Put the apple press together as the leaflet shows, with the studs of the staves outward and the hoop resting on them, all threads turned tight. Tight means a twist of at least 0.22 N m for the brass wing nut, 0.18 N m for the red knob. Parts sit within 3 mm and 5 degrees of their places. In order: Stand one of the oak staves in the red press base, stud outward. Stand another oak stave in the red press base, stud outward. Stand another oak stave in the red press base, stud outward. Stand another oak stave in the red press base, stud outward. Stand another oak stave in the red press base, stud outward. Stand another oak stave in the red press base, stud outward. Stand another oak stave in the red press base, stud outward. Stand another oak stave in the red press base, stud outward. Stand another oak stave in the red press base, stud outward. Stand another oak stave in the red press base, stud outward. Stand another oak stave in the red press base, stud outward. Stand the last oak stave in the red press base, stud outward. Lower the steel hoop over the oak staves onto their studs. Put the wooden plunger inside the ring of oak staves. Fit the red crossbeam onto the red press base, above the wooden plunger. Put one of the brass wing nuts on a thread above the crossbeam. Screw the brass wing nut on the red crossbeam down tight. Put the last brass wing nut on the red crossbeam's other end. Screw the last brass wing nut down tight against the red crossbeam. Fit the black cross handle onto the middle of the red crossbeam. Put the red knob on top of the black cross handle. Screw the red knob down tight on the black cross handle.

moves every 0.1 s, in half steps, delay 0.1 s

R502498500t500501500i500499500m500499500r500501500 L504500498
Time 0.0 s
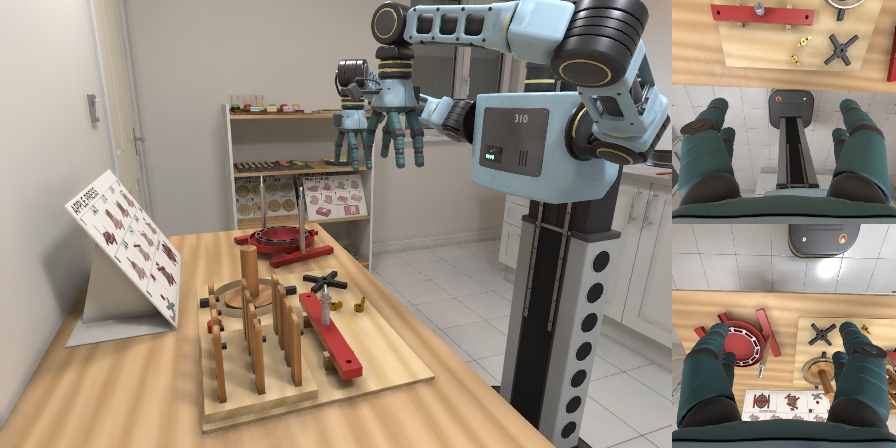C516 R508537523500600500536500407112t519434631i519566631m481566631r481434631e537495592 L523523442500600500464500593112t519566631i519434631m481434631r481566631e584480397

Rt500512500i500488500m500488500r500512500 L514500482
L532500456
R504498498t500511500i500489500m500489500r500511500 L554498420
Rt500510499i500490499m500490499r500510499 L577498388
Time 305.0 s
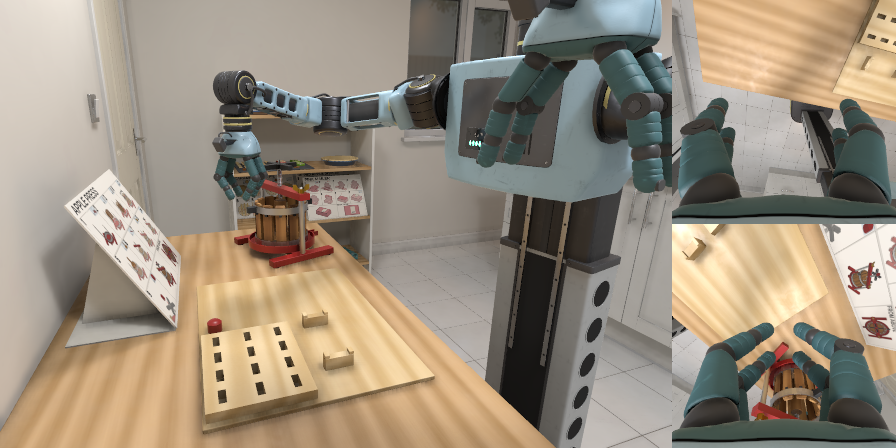C516 R445549470500600500403500524020t519482631i519518631m481518631r481482631e493510528 L545511334500600500448500586112t519566631i519434631m481434631r481566631e617481324

R483590355498472502500
R484594359498472502500
R485602365498474502500
R486608373498476502500
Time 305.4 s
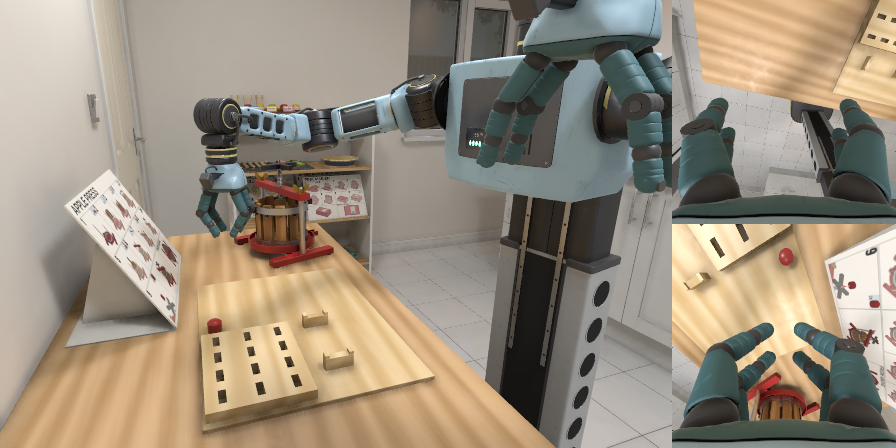C516 R442563447501600501400501508020t519482631i519518631m481518631r481482631e486518509 L545511334500600500448500586112t519566631i519434631m481434631r481566631e617481324

R488612397498480502500
R490608423499484504500
R495580454
R497546480499494504500
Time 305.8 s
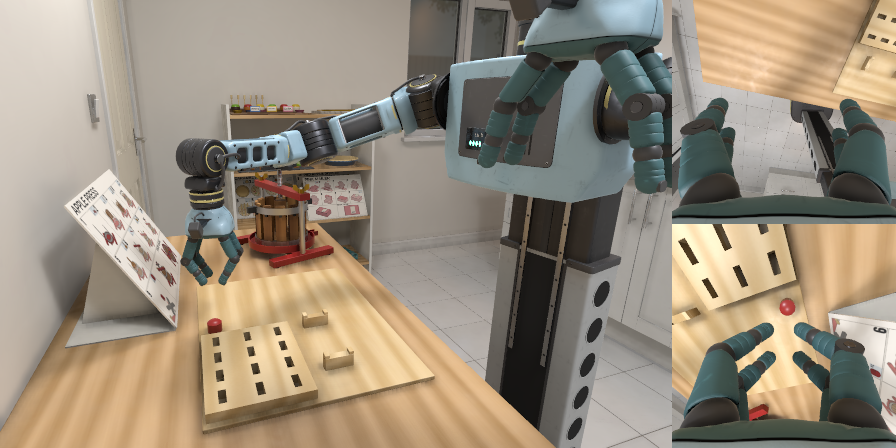C516 R440580429502600501400502496020t519482631i519518631m481518631r481482631e485523490 L545511334500600500448500586112t519566631i519434631m481434631r481566631e617481324

R499520496
hold
hold
hold
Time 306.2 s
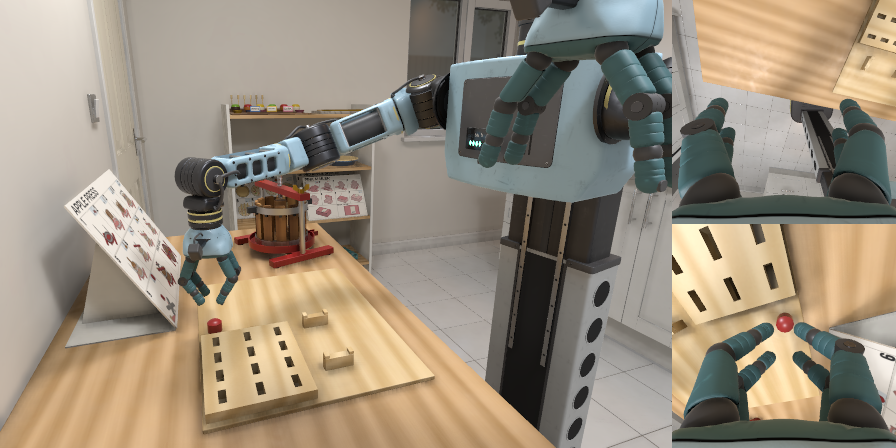C516 R439586426500600500400500494020t519482631i519518631m481518631r481482631e486525487 L545511334500600500448500586112t519566631i519434631m481434631r481566631e617481324

R500524500500472500500
R498550500500448500500
R498568500500446500500
R500570500
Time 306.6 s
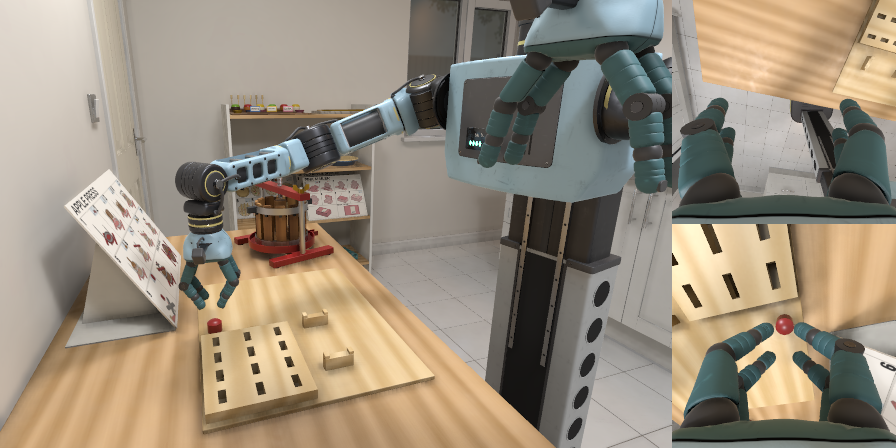C516 R439589426500600500401500483020t519482631i519518631m481518631r481482631e486525486 L545511334500600500448500586112t519566631i519434631m481434631r481566631e617481324

R500558502
R502544502t500505500i500495500m500495500r500506500
R502528502
R502514502t500505500i500495500m500495500r500506500
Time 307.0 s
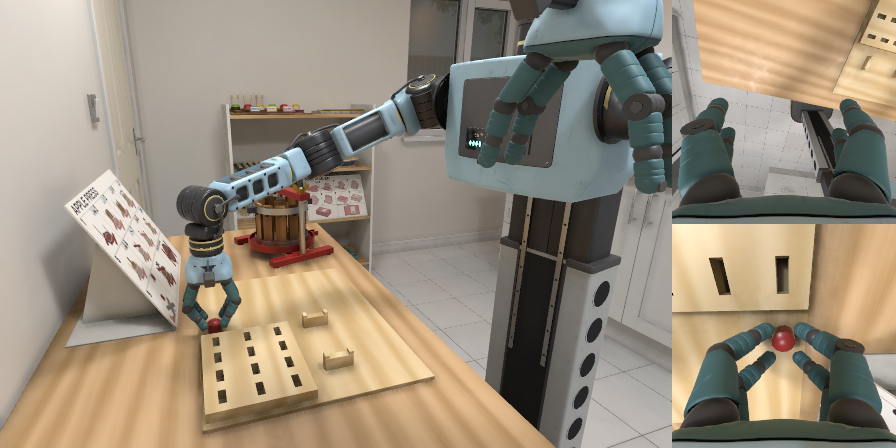C516 R439599426500600500405500468019t519483631i519518631m481517631r481483631e488528483 L545511334500600500448500586112t519566631i519434631m481434631r481566631e617481324

Rt500505500i500495500m500495500r500506500
Rt500505500i500495500m500495500r500506500
Rt500505500i500495500m500495500r500506500
Rt500505500i500495500m500494500r500506500
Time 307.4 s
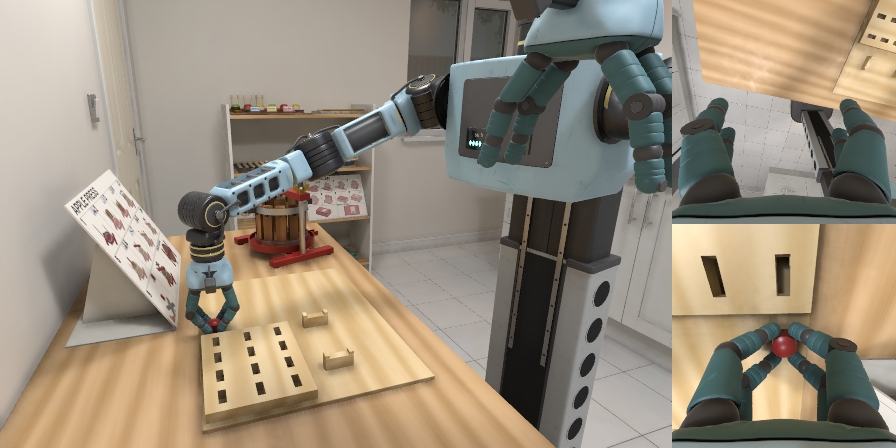C516 R439601426500600500405500468006t519489631i519511631m481511631r481490632e488529482 L545511334500600500448500586112t519566631i519434631m481434631r481566631e617481324

Rt500505500i500500499m500494500
Rt500504498i500494498m500494497r500507497
Rt500507496i500488495m500489494r500512494
Rt500510495i500483493m500484492r500516492
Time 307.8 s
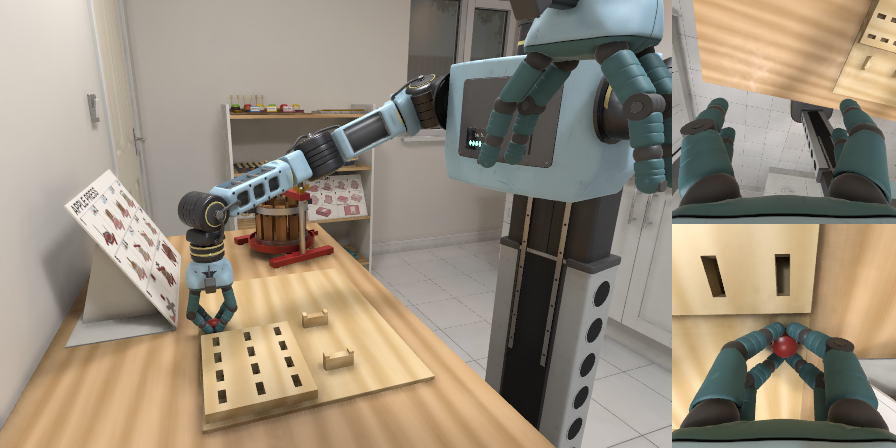C516 R439601426500600500405500468001t519493632i519510631m481508632r481494632e488529482 L545511334500600500448500586112t519566631i519434631m481434631r481566631e617481324

Rm500485493
R503494504t500508497
R503466506
R504432514500502500500
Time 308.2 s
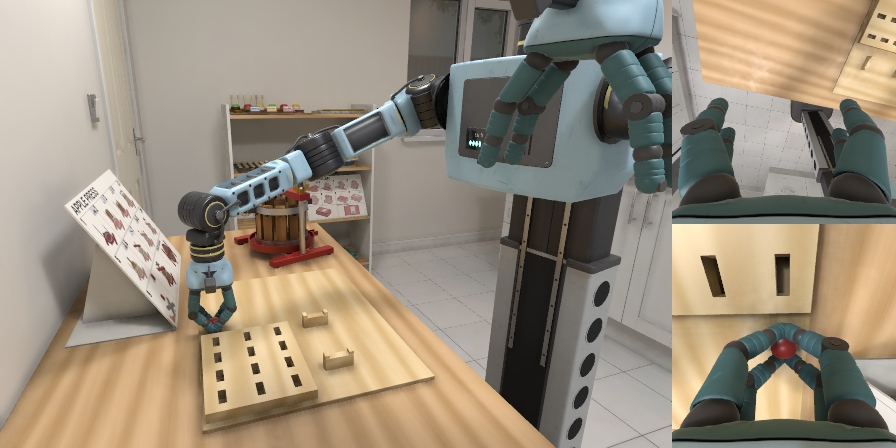C516 R439601426500600500405500468000t519498629i519504630m481506631r481495631e488529482 L545511334500600500448500586112t519566631i519434631m481434631r481566631e617481324

R507398541500506500500i500490495
R512380577500510500500
R516374611500514500500
R521378630500516498500
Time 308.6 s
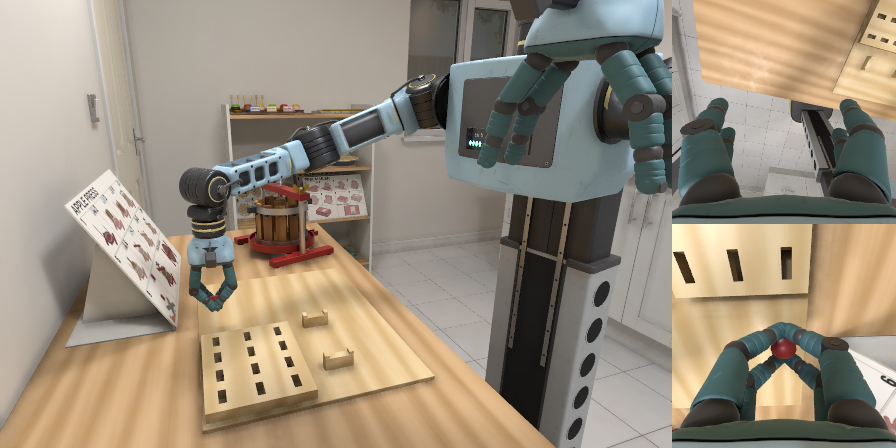C516 R439588431499600500404499471000t520498629i519504630m481506631r481495631e486525492 L545511334500600500448500586112t519566631i519434631m481434631r481566631e617481324

R523384642500518498500
R524390648502520498500
R524394652502520498500
R522398654502522498500
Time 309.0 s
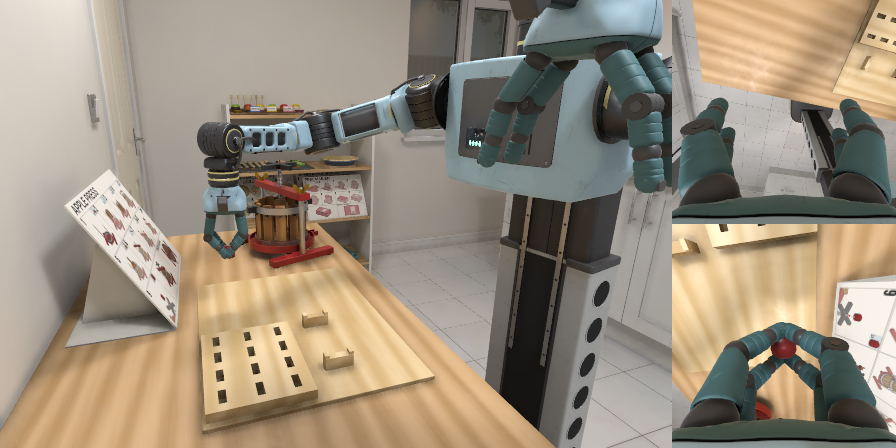C516 R442570451499600499402498479000t520498629i519504630m481506631r481495631e488517514 L545511334500600500448500586112t519566631i519434631m481434631r481566631e617481324

R525402656501522496500
R525404658501522496500
R525408660501522496500
R526410662502522498500
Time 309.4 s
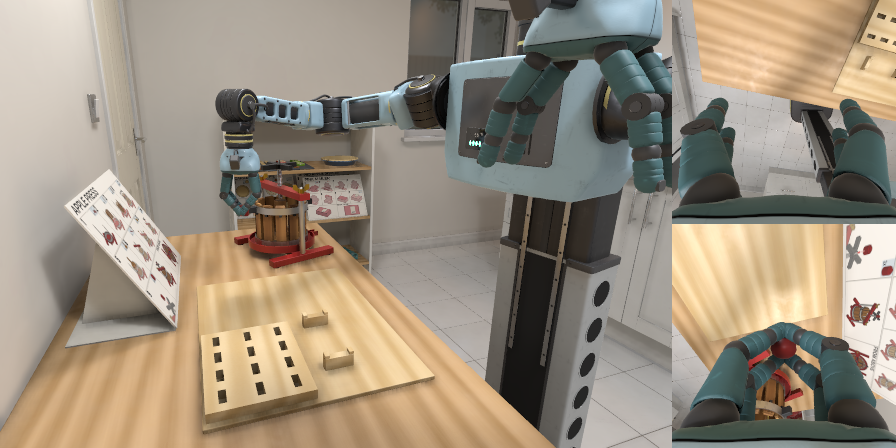C516 R445554475499600499400499491000t520498629i519504630m481506631r481495631e496508533 L545511334500600500448500586112t519566631i519434631m481434631r481566631e617481324

R526412662502522498500
R526416664502524498500
R526420664502522498500
R527424668502522500500
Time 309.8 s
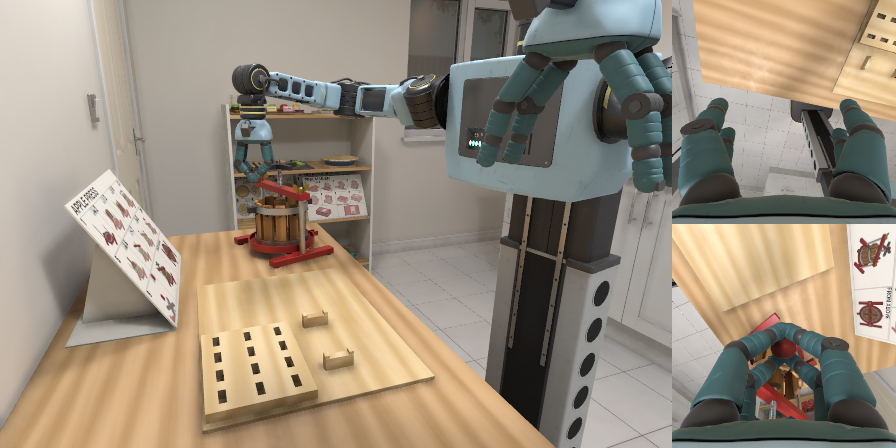C516 R449541500500600500400500503000t520498629i519504630m481506631r481495631e510497547 L545511334500600500448500586112t519566631i519434631m481434631r481566631e617481324

R527428670500520500500
R527438672500518500500
R526458666500516500500
R524482652502514500500
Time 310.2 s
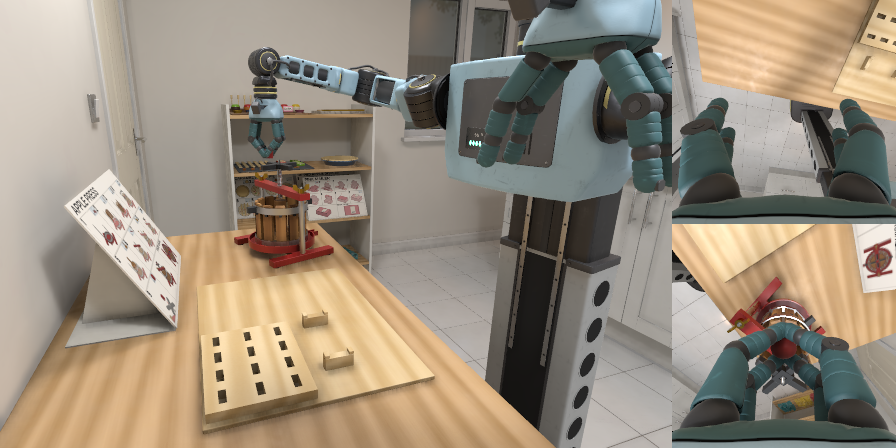C516 R453530527500600499401500514000t520498629i519504630m481506631r481495631e523489553 L545511334500600500448500586112t519566631i519434631m481434631r481566631e616481324

R520512612502510500500
R513534567
R507534531
R504520512502502500500
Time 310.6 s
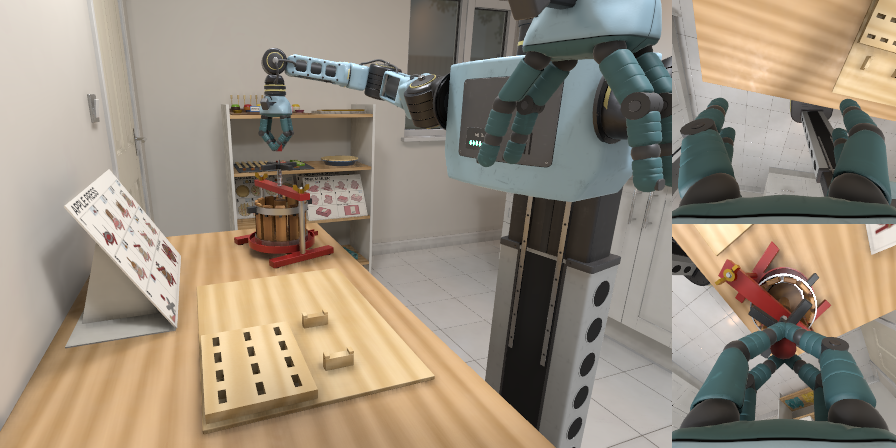C516 R455530546500600499402500520000t520498629i519504630m481506631r481495631e531486556 L545511334500600500448500586112t519566631i519434631m481434631r481566631e616481324

hold
hold
hold
hold
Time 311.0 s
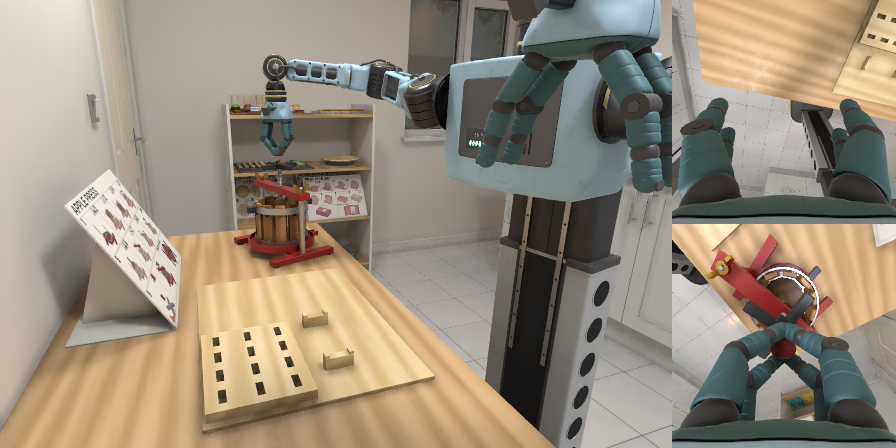C516 R455532548500600500402500521000t520498629i519504630m481506631r481495631e531486556 L545511334500600500448500586112t519566631i519434631m481434631r481566631e616481324

hold
hold
R504498497
hold
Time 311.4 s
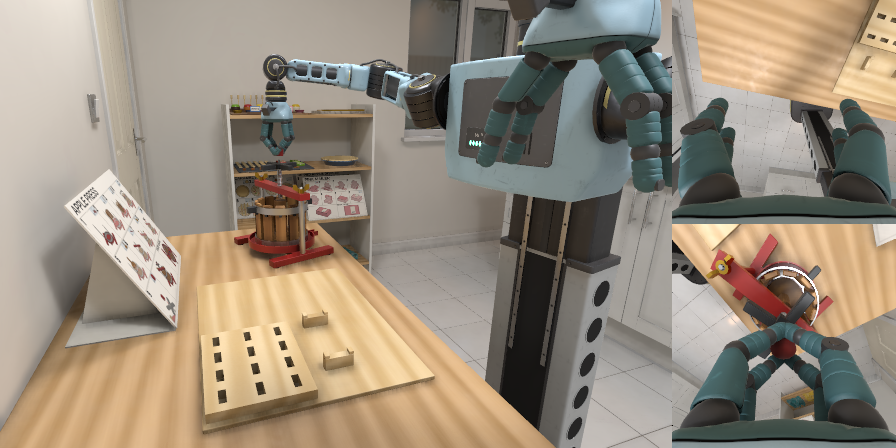C516 R456532548500600500402500521000t520498629i519504630m481506631r481495631e531486556 L545511334500600500448500586112t519566631i519434631m481434631r481566631e616481324

hold
hold
hold
R502500500
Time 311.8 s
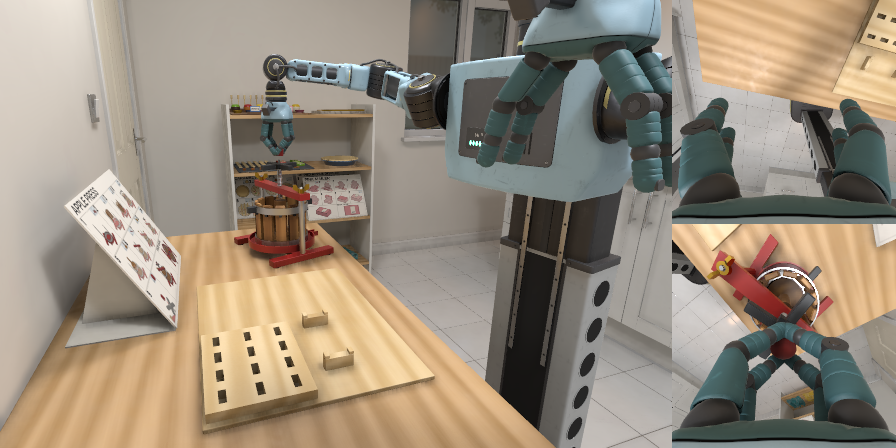C516 R456532547500600500402500521000t520498629i519504630m481506631r481495631e531486556 L545511334500600500448500586112t519566631i519434631m481434631r481566631e616481324

R502504500
R502506500
R504508499
R504508499
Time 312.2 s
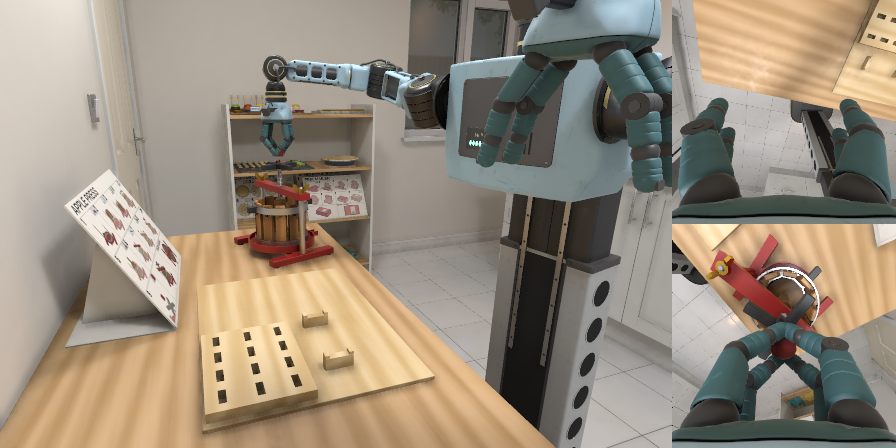C516 R456533547500600500402500521000t520498629i519504630m481506631r481495631e531486556 L545511334500600500448500586112t519566631i519434631m481434631r481566631e616481324

R504510499
R502510500
R502512500
R502512500
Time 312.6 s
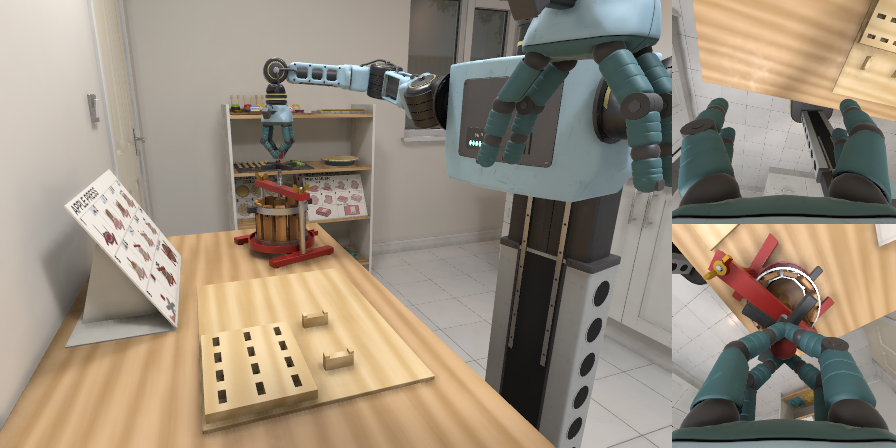C516 R456535547500600500402500521000t520498630i519504630m481506631r481495632e532486556 L545511334500600500448500586112t519566631i519434631m481434631r481566631e616481324

R504512499
R504510499
hold
hold
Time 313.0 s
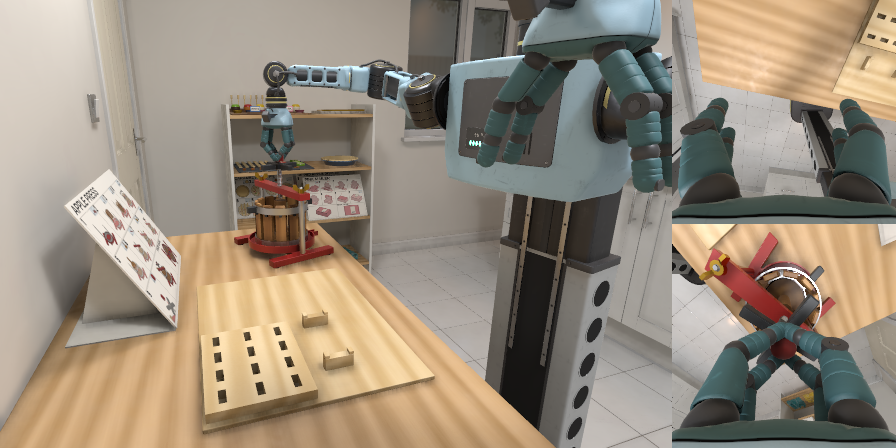C516 R456537547500600500402500521000t520498630i519504630m481506631r481495632e532486556 L545511334500600500448500586112t519566631i519434631m481434631r481566631e616481324

hold
R502498500500548500500t499506496i500487493m500484492r500517491e498506500
R502498500500596500500t499508495i500484491m500481490r500520489
R502498500500634500500t499509495
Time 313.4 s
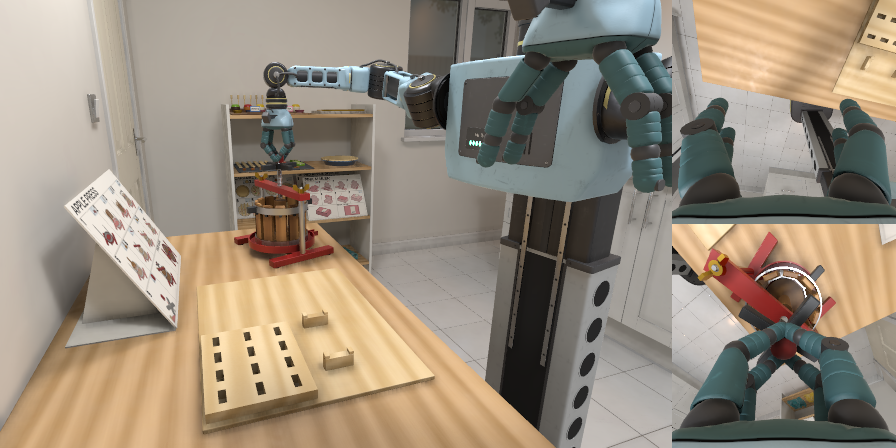C516 R456537547500600500403500525000t519498629i519504630m481506631r481495631e532486556 L545511334500600500448500586112t519566631i519434631m481434631r481566631e616481324

R502498500500650502500
R502498500500656502500
R502498500500658502500e502496500
R502498500500658500500
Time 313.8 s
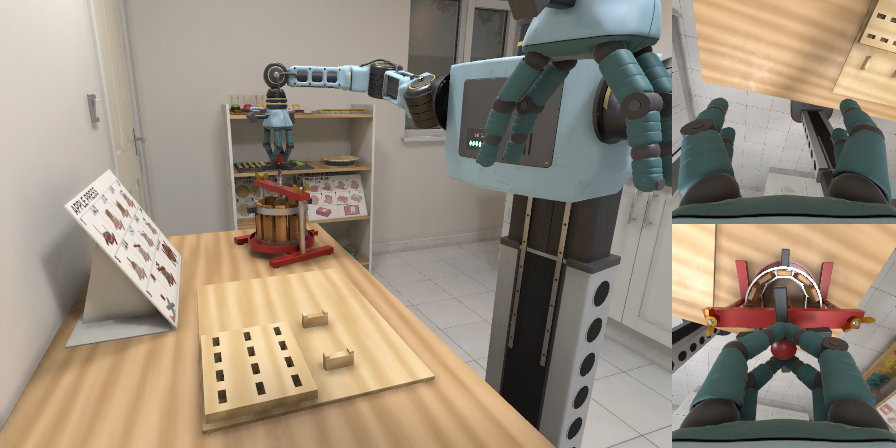C516 R456537547500600500438500579000t519497629i519504630m481503630r481497631e532485556 L545511334500600500448500586112t519566631i519434631m481434631r481566631e616481324

R502498500500658500500
R502498500500658500500
R502498500500658502500
R502498500500658502500e498492498
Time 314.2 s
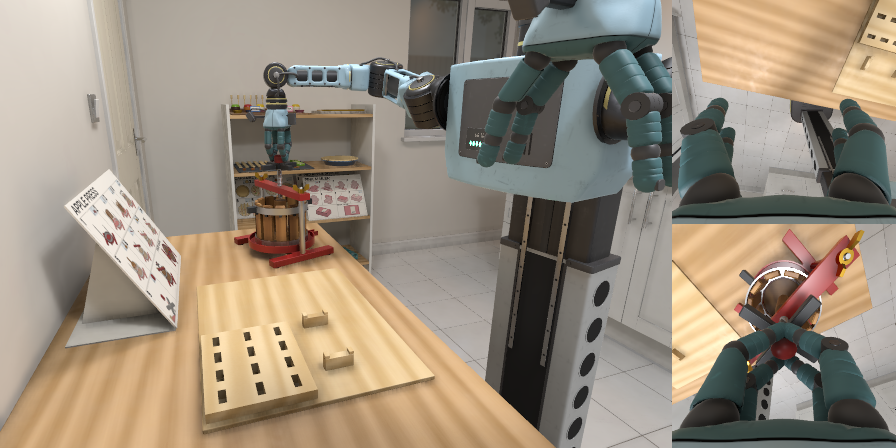C516 R456537547500600500530500596000t519498629i519504630m481503630r481498631e532484555 L545511334500600500448500586112t519566631i519434631m481434631r481566631e616481324

R502498500500658500500
R502498500500660500500
R502498500500660500500
R502498500500660500500e500492498
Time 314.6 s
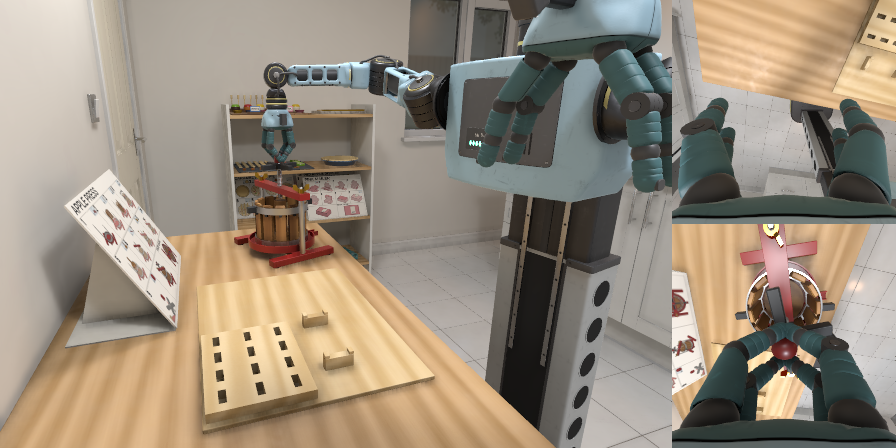C516 R456538547500600500592500540000t520498629i519504630m481504630r481498630e532482555 L545511334500600500448500586112t519566631i519434631m481434631r481566631e616481324

R502498500500658500500
R502498500500658500500
R502498500500658500500
R502498500500658500500
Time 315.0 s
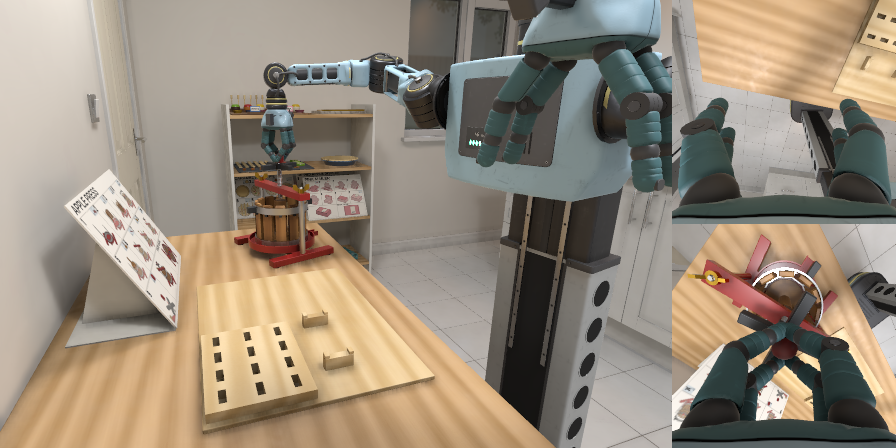C516 R456538547500600500590500456000t520498629i519505630m481504630r481498630e532480555 L545511334500600500448500586112t519566631i519434631m481434631r481566631e616481324

R502498500500658500500e499490496
R502498500500658500500
R502498500500658500500
R502498500500660500500
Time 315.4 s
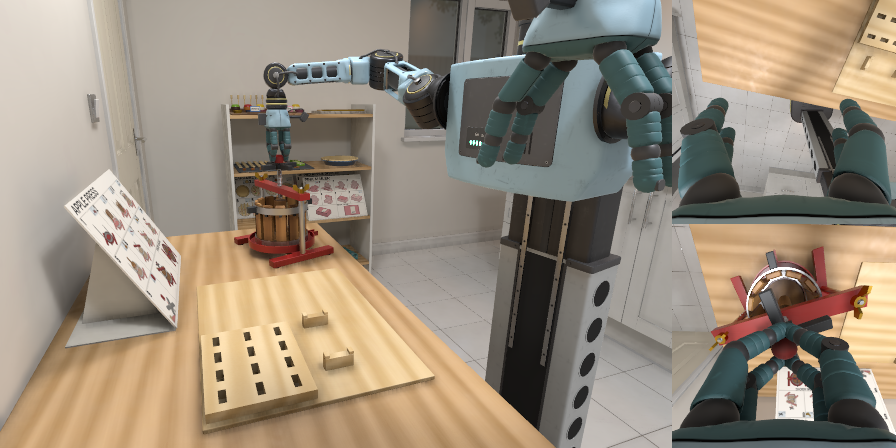C516 R456538547500600500526500403000t520498629i519504630m481504630r481498630e532478554 L545511334500600500448500586112t519566631i519434631m481434631r481566631e616481324

R502498500500660500500
R502498500500658500500e499486494
R502498500500650502500
R502498500500610502500t499504498i500490494m500490494r500511493
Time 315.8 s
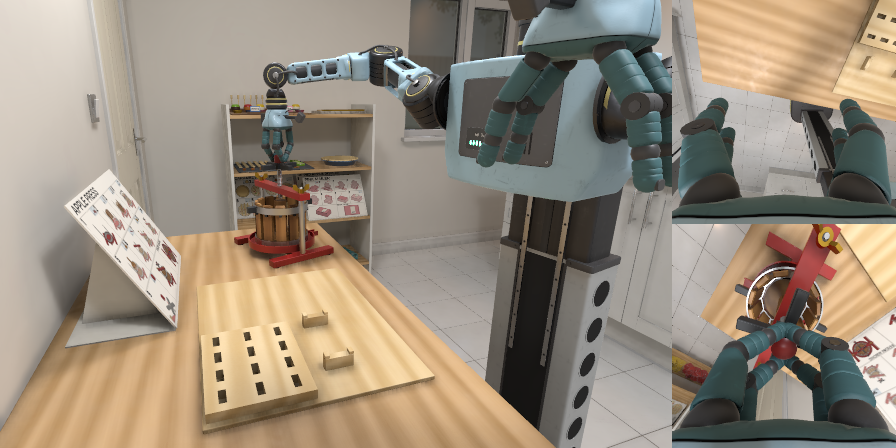C516 R456538547500600500443501418000t520498629i519504630m481503630r481497631e532475553 L545511334500600500448500586112t519566631i519434631m481434631r481566631e616481324

R502498500498564502500t499494501i500502499m500502499r500498498
R502498500498528500500t499488502i500510501m500511501r500488500
Rt499486502i500513502m500513502r500486501
Rt499488502i500514502m500514502r500486502
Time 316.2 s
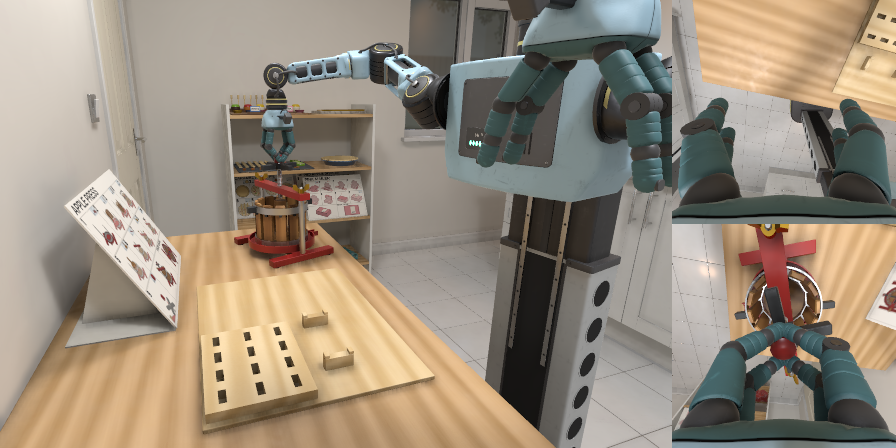C516 R456538547500600500412500453000t519494630i519505629m481505629r481495629e532474552 L545511334500600500448500586112t519566631i519434631m481434631r481566631e616481324

Ri500508501m500507501r500492501
Rt500499500i500502500m500502500r500498500
Rt500502500i500499500m500499500r500501500
Ri500498500
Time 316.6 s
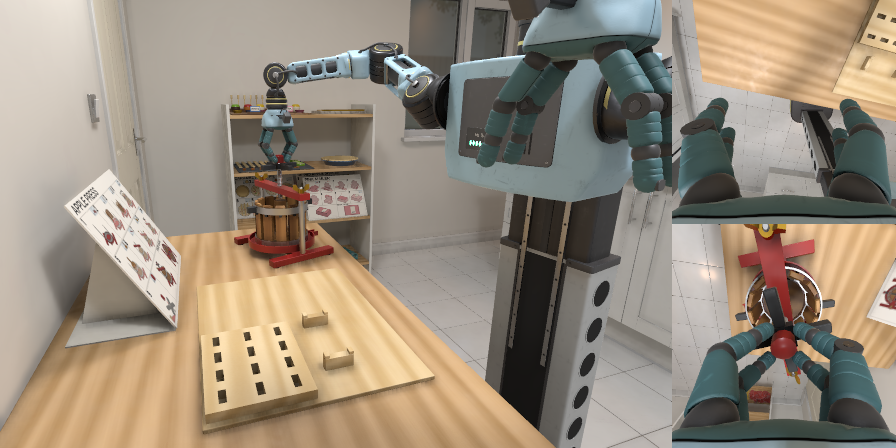C516 R456538547500600500411500454018t518483631i519517631m481517631r481483631e532474552 L545511334500600500448500586112t519566631i519434631m481434631r481566631e616481324

hold
Rm500499500
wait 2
R502496500500450500500
R502492500500400500500
R502492500500360500500
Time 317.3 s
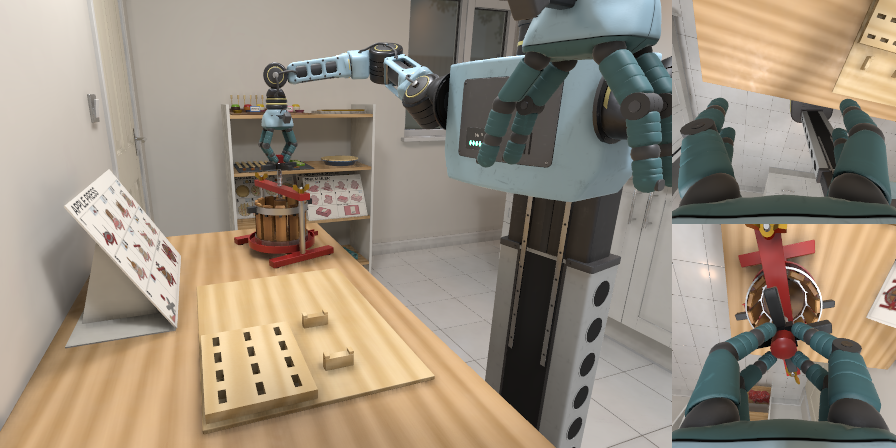C516 R456538547500600500413500450015t518485631i519516631m481516631r481484631e532474552 L545511334500600500448500586112t519566631i519434631m481434631r481566631e616481324

R504494499502344500500e501520508
R504496499502340502500
R502498500500338502500
R502500500500336500500
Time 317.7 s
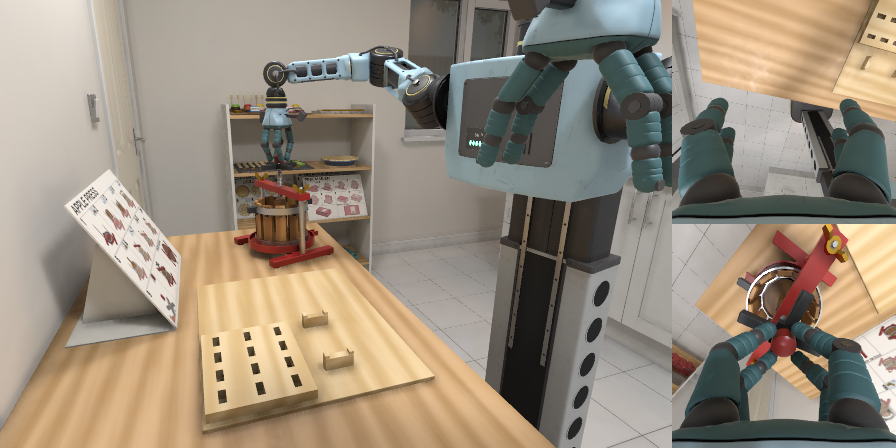C516 R456537547500600500474500403015t518485631i519516631m481515631r481484631e532477553 L545511334500600500448500586112t519566631i519434631m481434631r481566631e616481324

R502500500502336500500
R502498500502336500500e499520506
R504498499502336500500
R504498499502336500500
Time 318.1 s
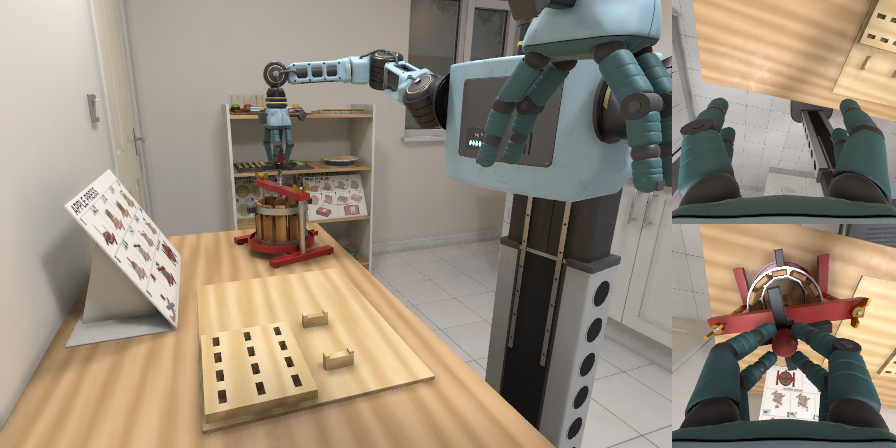C516 R456537547500600500559500419015t518485631i519516631m481515631r481484631e532479554 L545511334500600500448500586112t519566631i519434631m481434631r481566631e616481324

R504500499500336500500
R502498500500336500500
R502498500500336500500e501516504
R502498500500336500500
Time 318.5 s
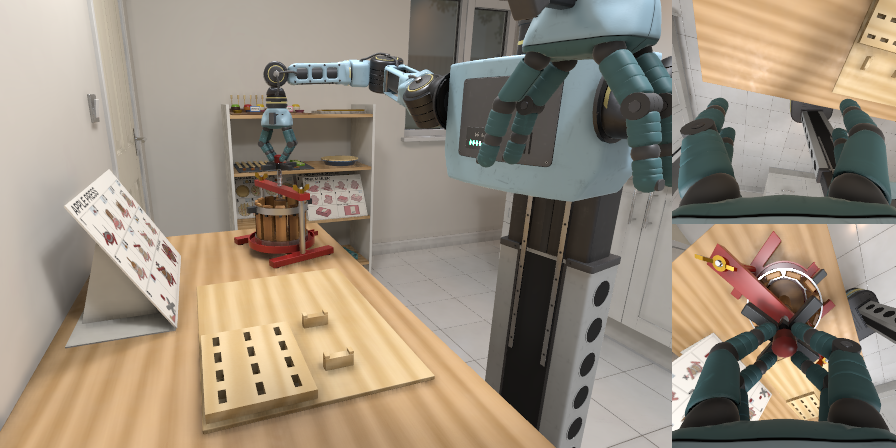C516 R456537547500600500600500495015t518485631i519516631m481515631r481484631e532481555 L545511334500600500448500586112t519566631i519434631m481434631r481566631e616481324

R504498499500336500500
R504498501500336500500
R504498501500334502500
R502498500500334502500e498512502
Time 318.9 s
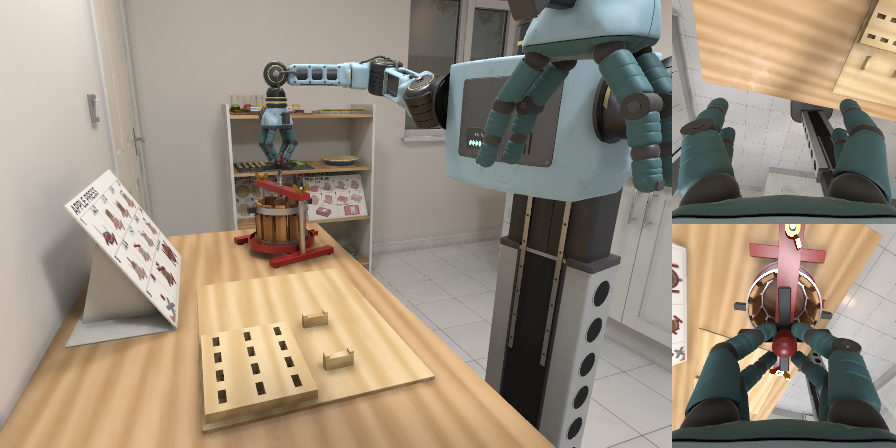C516 R456537547500600500567500575015t518485631i519516631m481515631r481484631e532483555 L545511334500600500448500586112t519566631i519434631m481434631r481566631e616481324

R502498500500336502500
R502500500502336500500
R502500500500336500500
R502498500500336500500
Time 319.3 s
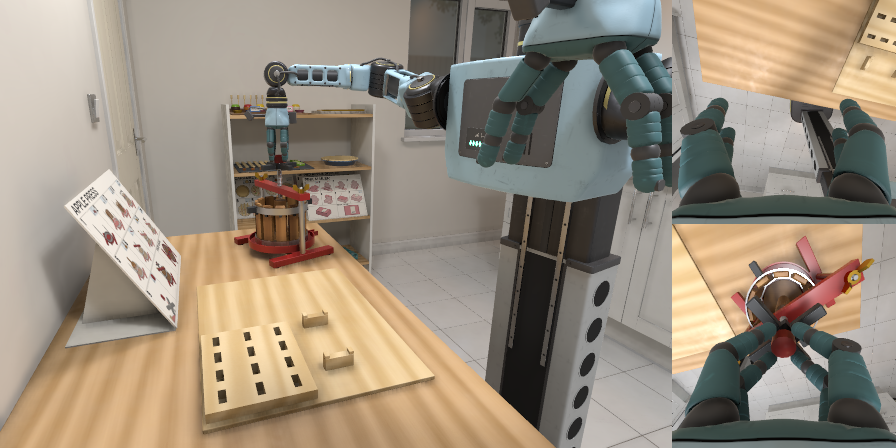C516 R456537547500600500483500599015t518485631i519516631m481515631r481484631e532484556 L545511334500600500448500586112t519566631i519434631m481434631r481566631e616481324

R504498499500344500500t500506500i500495500m500495500r500505500e498512502
R504498499500386500500
R504498499500442500500t500506500i500495500m500495500r500505500
R502498500500520500500t500506500i500495500m500495500r500505500
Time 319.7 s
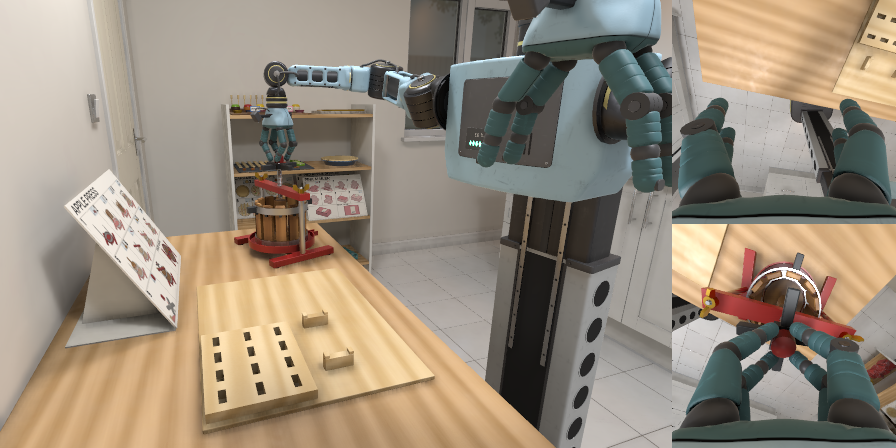C516 R456537547500600500416500554008t518489631i519513631m481513631r481487631e532486556 L545511334500600500448500586112t519566631i519434631m481434631r481566631e616481324

R502498500500584500500t500506500i500495500m500495500r500505500
R502498500500626500500i500495500m500494500r500505500
R502500500500644500500t500502499i500495500m500498499r500506500e498494498
R502500500500650500500t500506497i500493497m500492496r500507497
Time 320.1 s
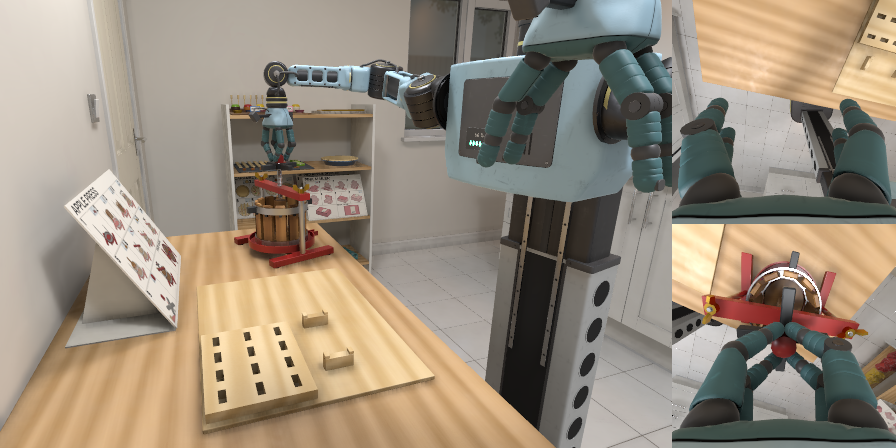C516 R456537547500600500433500574000t519493632i519508632m481509632r481491632e532485556 L545511334500600500448500586112t519566631i519434631m481434631r481566631e616481324

R502500502500652502500t500511494i500486492m500485492r500514492
R502500502500652502500t500515493i500481489m500479489r500518489
R502498500500652502500i500482490e498494498
R502496500500652500500
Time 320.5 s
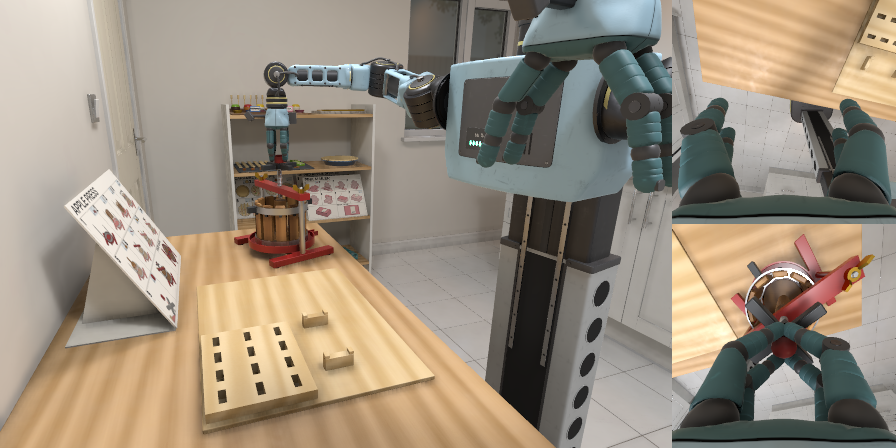C516 R456537547500600500508500600000t519494631i519506631m481507631r481494630e532484555 L545511334500600500448500586112t519566631i519434631m481434631r481566631e616481324

R502496500500654500500r500517491
R502498500500654500500t499513493
R502498500500654502500
R502498500500654502500e500492498
